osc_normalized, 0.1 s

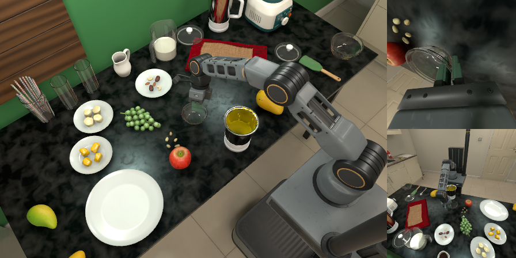R 610 144 60, -19 28 -94, 51 -79 -34, 7. Camera 88 589 1056, 39 -32 -86, -64 -77 -1

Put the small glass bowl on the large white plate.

[-0.010, 0.028, 0.071, -0.001, -0.001, -0.014, 0.90]
